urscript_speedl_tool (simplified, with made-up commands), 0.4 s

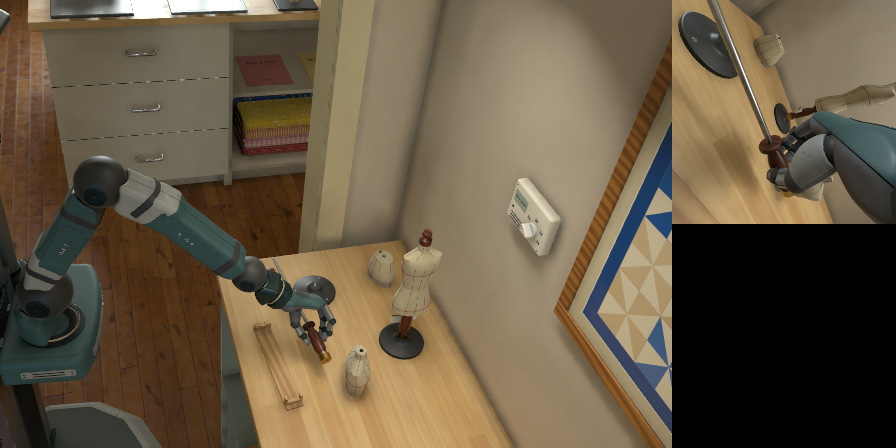R 78 1256 1090, 29 90 -33, 89 -12 45, 19, tips 16 29 124, 22 64 125, 3 64 125. Base. Camera 1330, 6 64 76, 99 -10 0

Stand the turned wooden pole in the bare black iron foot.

speedl(in_tool([0.025, 0.016, -0.021, -0.04, 0.17, 0.23]), a=5)
rq_move(242)
set_thumb([0.000, 0.000, 0.000])
set_index([0.000, 0.000, 0.000])
set_middle([0.000, 0.000, 0.000])
set_base([0.000, 0.000, 0.000])
